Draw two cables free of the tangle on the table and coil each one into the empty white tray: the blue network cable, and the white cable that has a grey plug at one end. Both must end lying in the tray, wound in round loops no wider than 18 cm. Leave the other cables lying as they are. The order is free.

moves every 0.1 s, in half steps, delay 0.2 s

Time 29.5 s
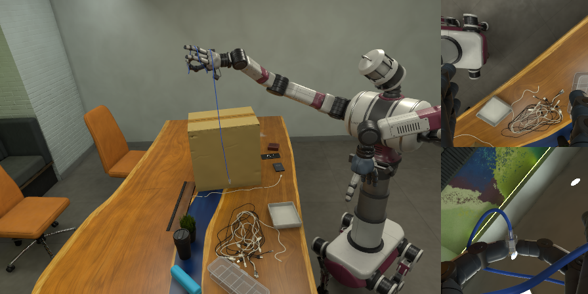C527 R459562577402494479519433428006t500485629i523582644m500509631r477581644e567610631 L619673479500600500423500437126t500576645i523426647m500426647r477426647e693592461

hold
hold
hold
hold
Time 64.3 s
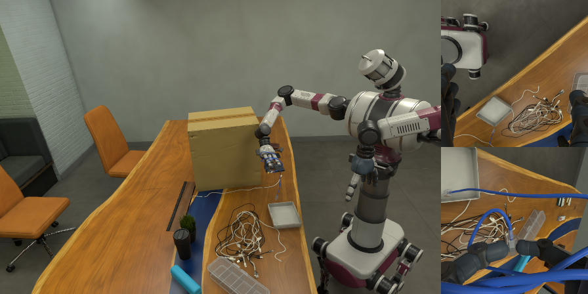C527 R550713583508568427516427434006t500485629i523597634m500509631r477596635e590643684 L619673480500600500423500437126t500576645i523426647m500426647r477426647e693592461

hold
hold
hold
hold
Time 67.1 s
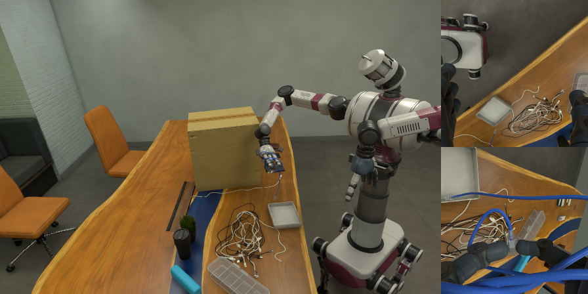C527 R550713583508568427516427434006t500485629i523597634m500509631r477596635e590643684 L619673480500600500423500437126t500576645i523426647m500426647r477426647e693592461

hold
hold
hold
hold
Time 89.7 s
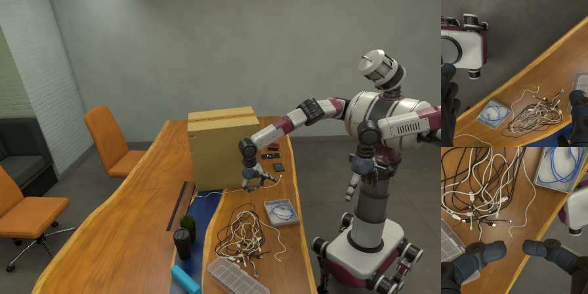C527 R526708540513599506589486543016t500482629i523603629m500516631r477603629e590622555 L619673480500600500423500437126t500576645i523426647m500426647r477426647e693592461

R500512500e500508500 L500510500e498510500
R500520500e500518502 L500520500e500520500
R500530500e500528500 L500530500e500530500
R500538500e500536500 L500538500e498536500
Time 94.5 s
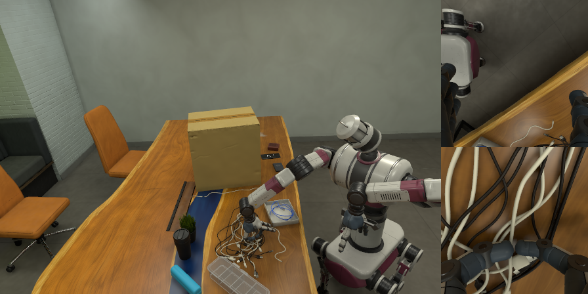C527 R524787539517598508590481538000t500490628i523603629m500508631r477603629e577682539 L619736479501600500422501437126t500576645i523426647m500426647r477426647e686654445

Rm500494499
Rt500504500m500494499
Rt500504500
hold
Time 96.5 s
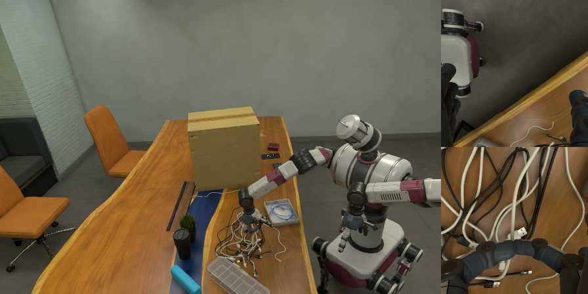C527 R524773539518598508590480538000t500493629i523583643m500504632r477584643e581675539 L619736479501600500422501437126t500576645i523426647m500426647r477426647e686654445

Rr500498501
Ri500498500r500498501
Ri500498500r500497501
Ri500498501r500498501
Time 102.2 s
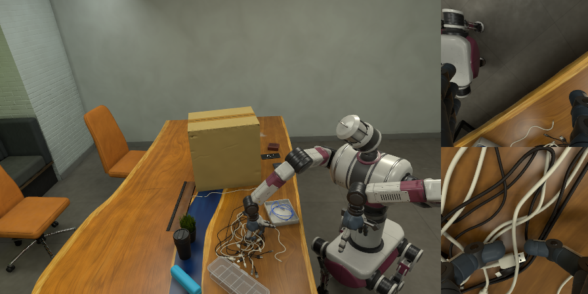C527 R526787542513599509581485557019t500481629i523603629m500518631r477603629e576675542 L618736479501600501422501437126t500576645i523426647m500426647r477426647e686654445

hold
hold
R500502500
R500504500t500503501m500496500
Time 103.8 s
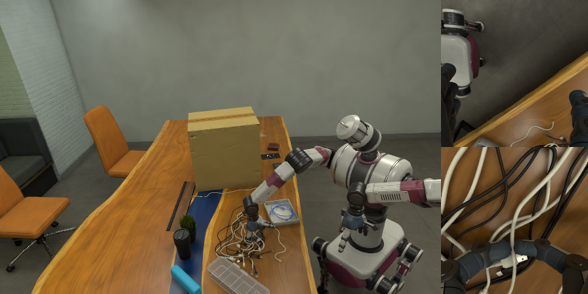C527 R526787542512599508581485557001t500488630i523603629m500506632r477603629e576675542 L618736479501600501422501437126t500576645i523426647m500426647r477426647e686654445

Rt500509495i500494505m500488492r500494505
Rt500510494i500492506m500487491r500494505
Rt500509495i500493506r500494505
Ri500494505r500494505
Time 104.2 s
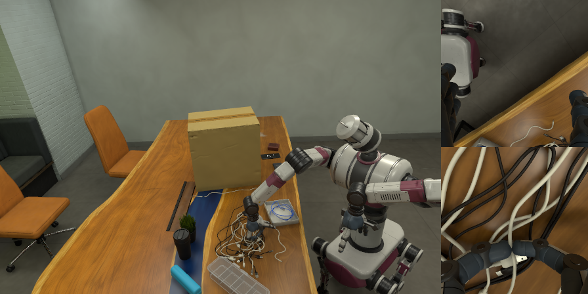C527 R526787542513599509581485557000t500488629i523601631m500504631r477600631e576675542 L618736479501600501422501437126t500576645i523426647m500426647r477426647e686654445

Ri500493505r500493505
Rr500493505
R500498500r500493504
R500490500i500496502r500493504
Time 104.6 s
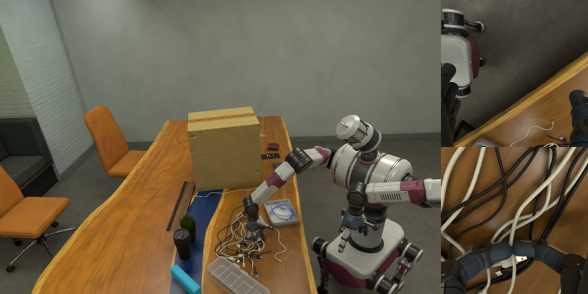C527 R526787542513599509581485557000t500489629i523593637m500504630r477593637e576675542 L618736479501600500422501437126t500576645i523426647m500426647r477426647e686654445

R500478500i500495503r500494503
R500464500i500495503r500494503
R500454502i500495503r500494503
R500448500r500495503
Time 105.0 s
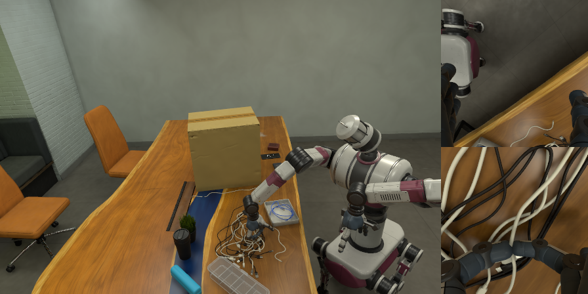C527 R526785542513599509581485557000t500489629i523586641m500504630r477585642e577673542 L618736479501600500422501437126t500576645i523426647m500426647r477426647e686654445

R500448500i500498501r500496502
R500448500e511468513
R500450500r500499500e512472511
R500458500r500499500
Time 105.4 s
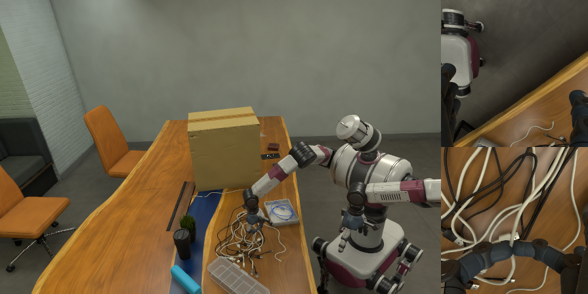C527 R527774542513599509581485557000t500489629i523582644m500504630r477579645e581667543 L618736479501600500422501437126t500576645i523426647m500426647r477426647e686654445

R500470500i500499500
R500486500
hold
R500500500i500498501
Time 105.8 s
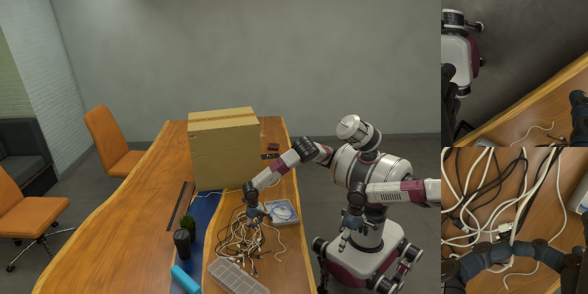C527 R527765542513599509581485557000t500489629i523581644m500504630r477577645e584662545 L619736479501600500422501437126t500576645i523426647m500426647r477426647e686654445

Ri500497501
R500498500
R500490500
R500478500
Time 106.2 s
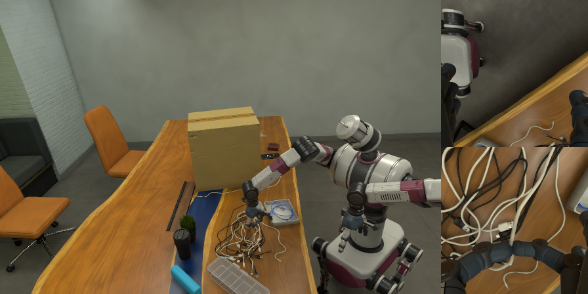C527 R526765542513599509581485557000t500489629i523579645m500504630r477577645e584662545 L618736479501600500422501437126t500576645i523426647m500426647r477426647e686654445

R500462500500500502500
R498452500
R498446500498502502500
R498446500
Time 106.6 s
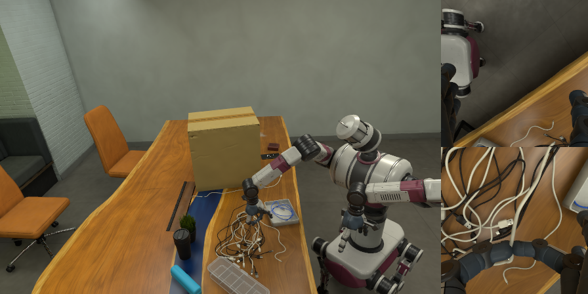C527 R526760542512599508581485557000t500489629i523577645m500504630r477577645e586660545 L618736479501600500422501437126t500576645i523426647m500426647r477426647e686654445

R498448500
R498448500500500502500
R498448500498502502500e517474515
R500446500498502502500e513476515
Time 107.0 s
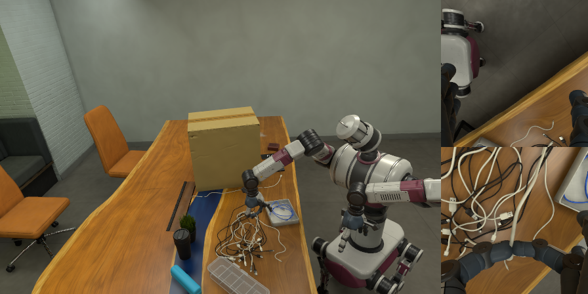C527 R526749542511599507581487557000t500489629i523577645m500504630r477577645e590655547 L618736479501600500422501437126t500576645i523426647m500426647r477426647e686654445

R498446502e513480513
R498448500500502502500e514482511
R498448500
R498446500498500502500
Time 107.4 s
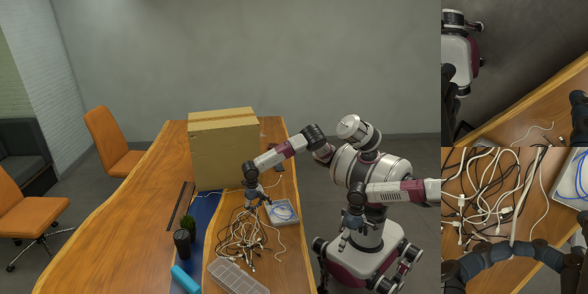C527 R526737542510599506582489556000t500489629i523577645m500504630r477577645e593650550 L619736479501600500422501437126t500576645i523426647m500426647r477426647e686654445

R500446500498500502500
R498450500
R498458500500502502500
R500470500
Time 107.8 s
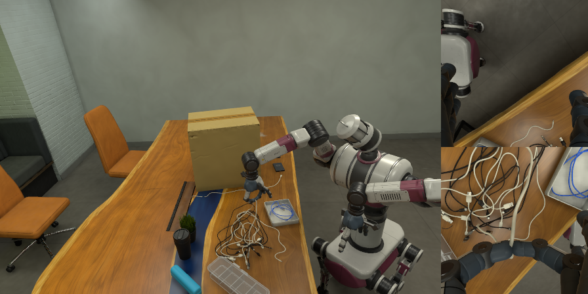C527 R525727542508600505583490555000t500489629i523577645m500504630r477577645e596646552 L619736479501600500422501437126t500576645i523426647m500426647r477426647e686654445

R500484500
hold
hold
hold
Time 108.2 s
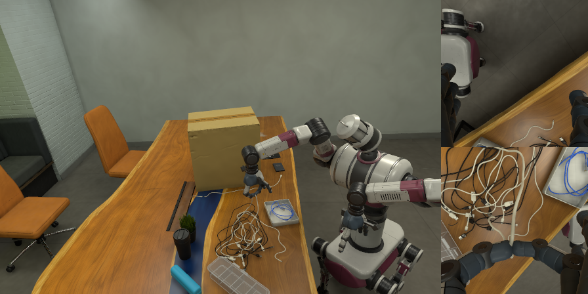C527 R525719542507600505583491555000t500489629i523577645m500504630r477577645e598644553 L619736479501600500422501437126t500576645i523426647m500426647r477426647e686654445

hold
hold
hold
hold
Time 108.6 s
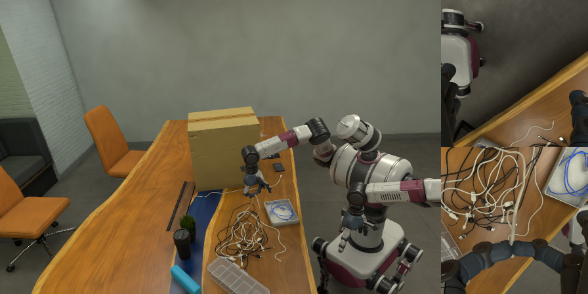C527 R525719542507600505583491555000t500489629i523577645m500504630r477577645e597644553 L618736479501600500422501437126t500576645i523426647m500426647r477426647e686654445

hold
hold
hold
hold
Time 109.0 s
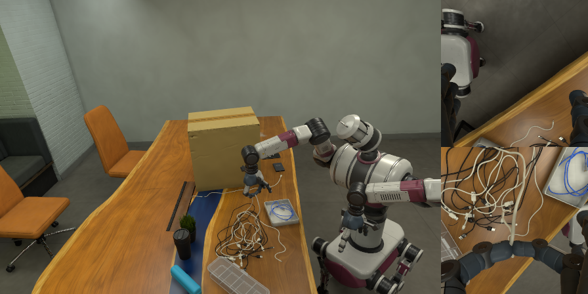C527 R525719542507600505583491555000t500489629i523577645m500504630r477577645e597645553 L618736479501600500422501437126t500576645i523426647m500426647r477426647e686654445

hold
hold
hold
R495494518500496500500
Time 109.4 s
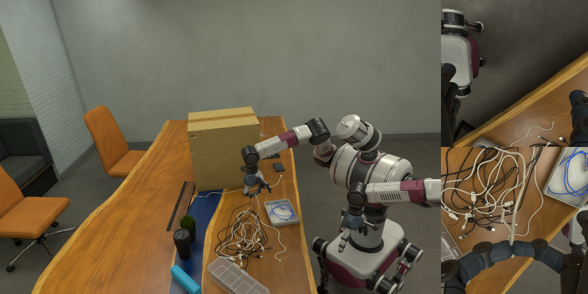C527 R525719542507600505583491555000t500489629i523577645m500504630r477577645e597645553 L618736479501600500422501437126t500576645i523426647m500426647r477426647e686654445

R488486537500490500500e493494512
R479478559500486500500e492500506
R474474575500482500500e488508497
R472474581500480500500e486512493
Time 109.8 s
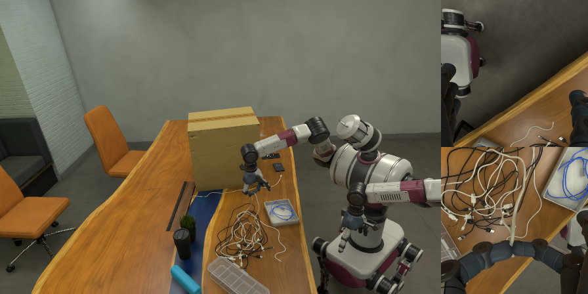C527 R524718546507600505581491557000t500489629i523577645m500504630r477577645e597644554 L618736479501600501422501437126t500576645i523426647m500426647r477426647e686654445

R472478585500480500500e480514495
R472486585500478500500e472518497
R472496585500474500500e470516503
R472500585502472500500e466516506
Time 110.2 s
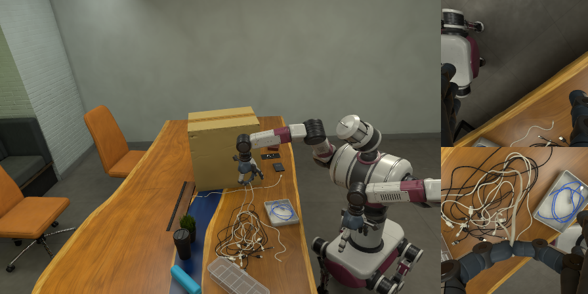C527 R518712562506600506573492568000t500489629i523577645m500504630r477577645e594646554 L618736479501600500422501437126t500576645i523426647m500426647r477426647e686654445

R476500587502472500500e461516510
R480502589502474500500e465516510
R482506591500472500500e459520512
R486512593500468500500e463518514
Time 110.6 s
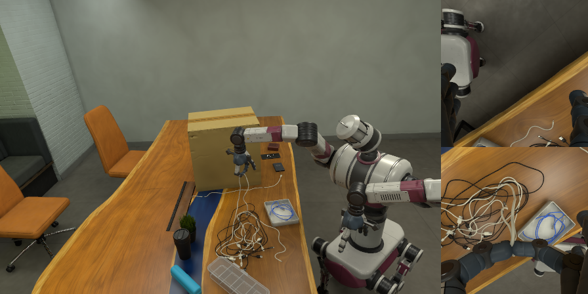C527 R513712581505600507558492581000t500489629i523577645m500504630r477577645e586649556 L619736479501600500422501437126t500576645i523426647m500426647r477426647e686654445

R490518596502466500500e467514518
R494526592502462502500e469506527
R494536584500460502500e467510526
R491550566500464500500e463520520
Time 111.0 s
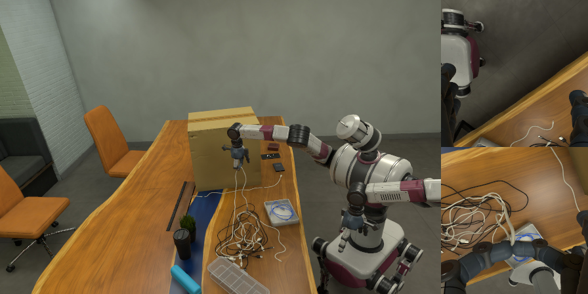C527 R510714601504600508538492592000t500489629i523577645m500504630r477577645e578652560 L618736479501600500422501437126t500576645i523426647m500426647r477426647e686654445

R484564545502472500500
R473576523502478500500
R466584506502482500500
R460590496500484502500
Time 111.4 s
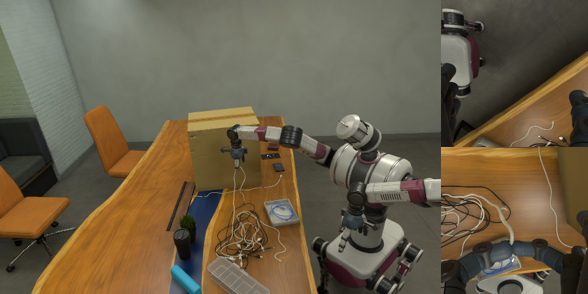C527 R508724616502600508513492599000t500489629i523577645m500504630r477577645e571656565 L618736479501600500422501437126t500576645i523426647m500426647r477426647e686654445

R458592490500484502500
R457588488500486502500
R455584488500486502500
R454580490500488502500
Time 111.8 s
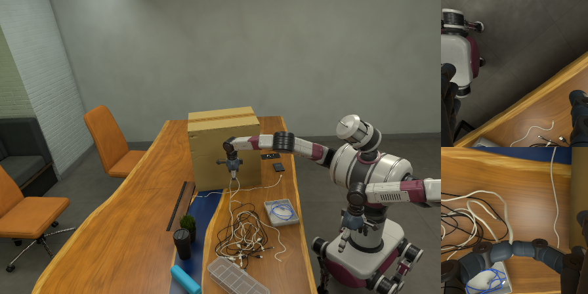C527 R501741616501600508502492600000t500489629i523577645m500504630r477577645e563664567 L618736479501600501422501437126t500576645i523426647m500426647r477426647e686654445

R456576490500488500500
R461572488502488502500
R465568486502490502500
R469562485504492502500
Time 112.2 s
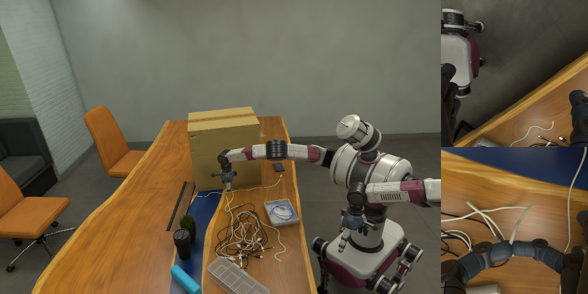C527 R490761614500600509490491599000t500489629i523577645m500504630r477577645e555676571 L618736479501600500422501437126t500576645i523426647m500426647r477426647e686654445

R473560483506494502500
R475558483506494502500
R477554483504494502500
R483544487504496502500
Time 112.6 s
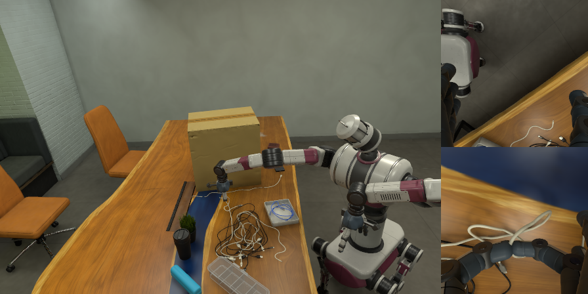C527 R483775611499599512484488598000t500489629i523577645m500504630r477577645e550688571 L618736479501600500422501437126t500576645i523426647m500426647r477426647e686654445

R488530489504498502500t500507496i500501500m500489493r500501500
R494516494502498502500t500504497i500507497m500494495r500507497
Rt500497499i500516491m500505499r500516491
Rt500492500i500518489m500513500r500518489
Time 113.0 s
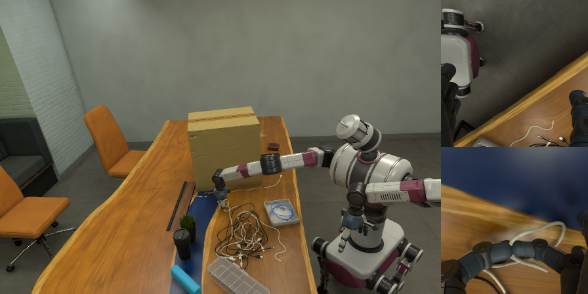C527 R479784608498599515481485597000t500489629i523578645m500504630r477577645e549696571 L618736479501600500422501437126t500576645i523426647m500426647r477426647e686654445

Rt500491501i500515490m500514501r500515490
Rt500492501i500512491m500512501r500512491
Rt500496501i500508493m500505501r500508493
Rm500501500
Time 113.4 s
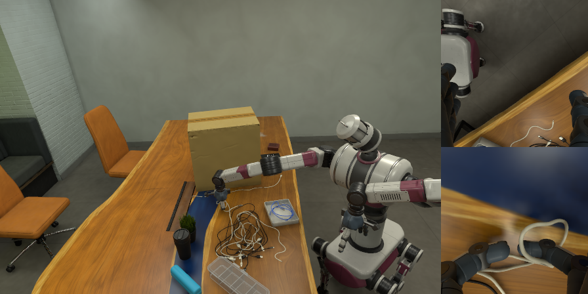C527 R479785608497599515481485597011t500484628i523595636m500513630r477595636e549697571 L618736479501600500422501437126t500576645i523426647m500426647r477426647e686654445

hold
hold
hold
hold
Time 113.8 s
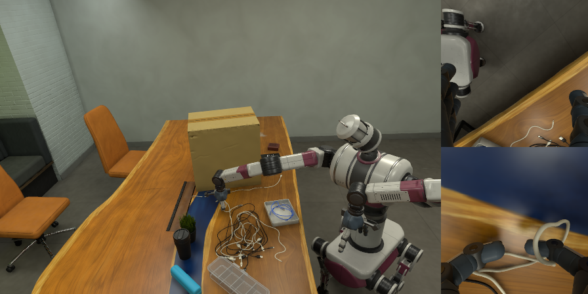C527 R479785608497599515481485597020t500480629i523602630m500518631r477602630e549697571 L618736479501600500422501437126t500576645i523426647m500426647r477426647e686654445

hold
hold
hold
hold
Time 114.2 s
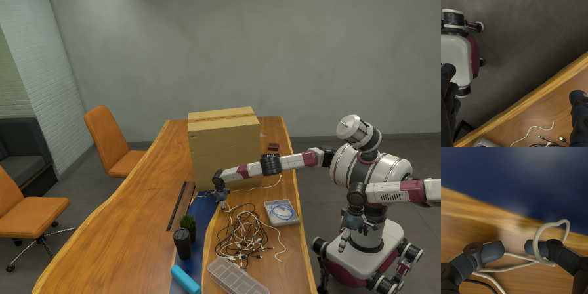C527 R479785608497599515481485597020t500480629i523602629m500518631r477602629e549697571 L618736479501600500422501437126t500576645i523426647m500426647r477426647e686654445

R500484504
R498466506
R498448502
R500440494500504500500
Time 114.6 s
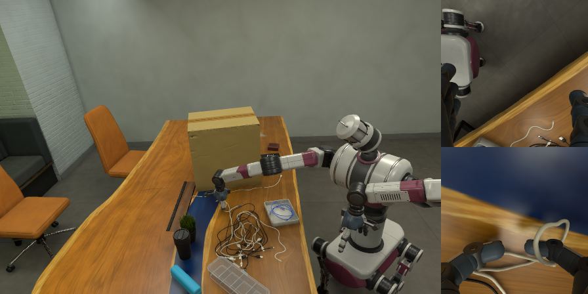C527 R479784608497599515481485597020t500480629i523602629m500518631r477602629e549696571 L618736479501600501422501437126t500576645i523426647m500426647r477426647e686654445

R509444472500528498500
R514450451500556500500
R521462427498570500500
R526472411498574500500
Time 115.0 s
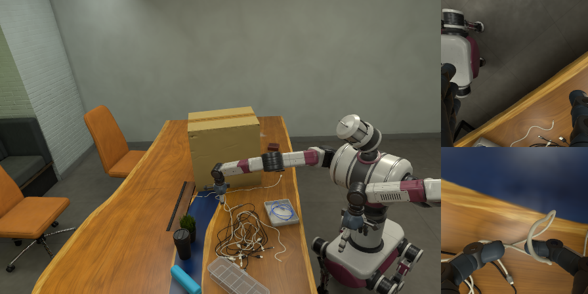C527 R479772606498599515489485598020t500480629i523602629m500518631r477602629e551690569 L619736479501600500422501437126t500576645i523426647m500426647r477426647e686654445

R526482407498574498500
R526492405498574498500
R526500413500574500500
R524506421500574500500
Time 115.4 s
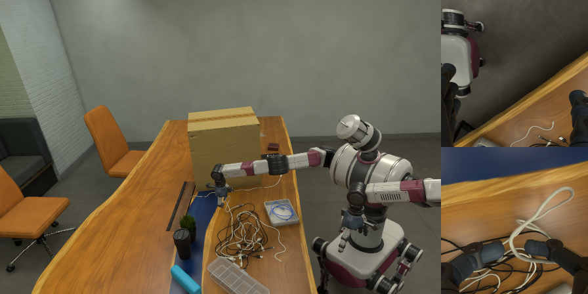C527 R484766588506599513541486590020t500480629i523602629m500518631r477602629e556690560 L618736479501600500422501437126t500576645i523426647m500426647r477426647e686654445

R521512431500574500500
R519520439498574500500
R517524443498574500500
R514524449500572500500
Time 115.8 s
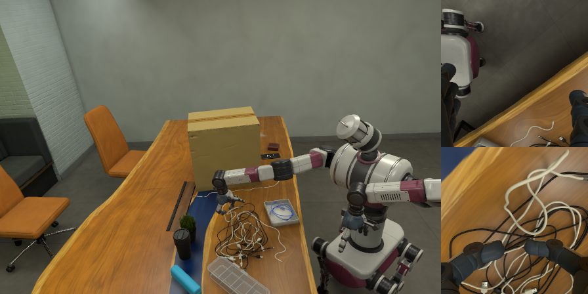C527 R490767571511599508582486556020t500480629i523602629m500518631r477602629e560693553 L619736479501600500422501437126t500576645i523426647m500426647r477426647e686654445

R512522459500560498500
R507516470498544500500
R505508486498522500500
hold
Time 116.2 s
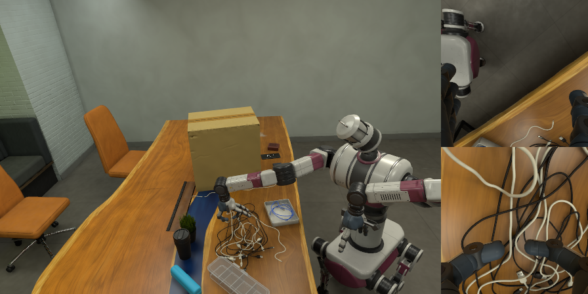C527 R493772560514599502599486509020t500480629i523602629m500518631r477602629e562697549 L618736479501600500422501437126t500576645i523426647m500426647r477426647e686654445

R500500500500500500500
hold
hold
hold
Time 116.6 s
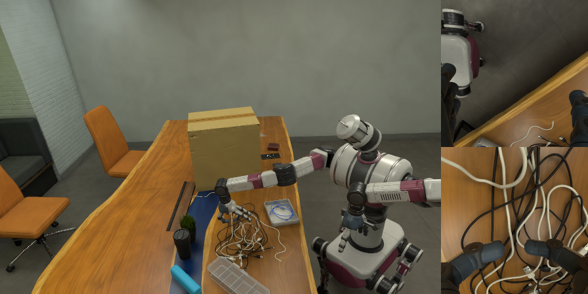C527 R493773558514599500599486499020t500480629i523602629m500518631r477602629e562697549 L618736479501600500422501437126t500576645i523426647m500426647r477426647e686654445

hold
hold
hold
hold
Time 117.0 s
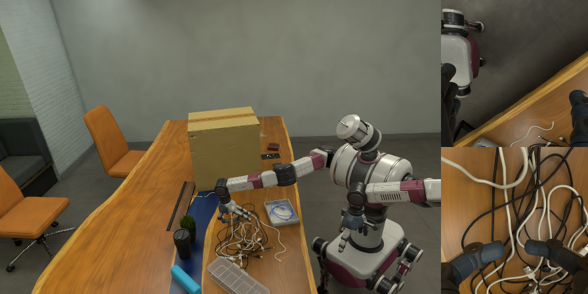C527 R493773558514599500599486499020t500480629i523602629m500518631r477602629e562697549 L618736479501600500422501437126t500576645i523426647m500426647r477426647e686654445

hold
hold
R500512502t500502499
R500524504t500504498i500499501m500496498r500499501
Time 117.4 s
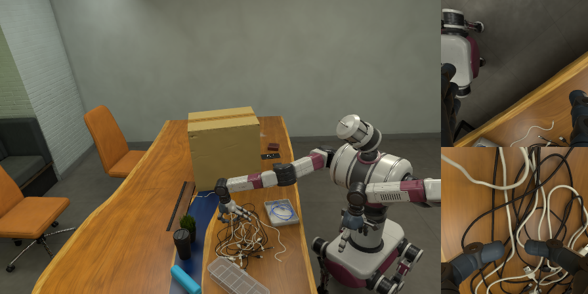C527 R493773558514599500599486499020t500480629i523602629m500518631r477602629e562697549 L618736479501600500422501437126t500576645i523426647m500426647r477426647e686654445

R498536506t500503500i500500501m500497500r500500501
R498540506t500502499m500497499
R500538504t500504498i500497503m500494497r500497503
R500532502t500499500i500499500m500499500r500499500
